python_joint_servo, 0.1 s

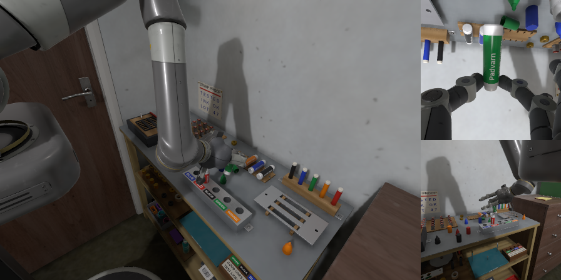R joints -13 61 -29 137 10 -95 -38, 584 -74 161, 86 9 -51, -9 100 2, 18, tips 0 -22 175, 30 94 176, 0 20 178, -30 94 177. Torso joints 912. Base. Camera 145 -430 584, 57 61 -55, 74 -67 2
arm.servo_j([-0.235, 1.064, -0.503, 2.385, 0.172, -1.654, -0.665])
arm.gripper.move(0.018)
arm.move_thumb(0.000, -0.022, 0.175)
arm.move_index(0.030, 0.094, 0.176)
arm.move_middle(0.000, 0.020, 0.178)
arm.move_ring(-0.030, 0.094, 0.177)
torso.move(0.912)
base.move(0.000, 0.000, 0.000)

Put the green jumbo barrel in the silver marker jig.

arm.servo_j([-0.035, 1.138, -0.409, 2.402, 0.286, -2.012, -0.652])
arm.gripper.move(0.003)
arm.move_thumb(0.000, -0.003, 0.168)
arm.move_middle(0.000, -0.009, 0.165)
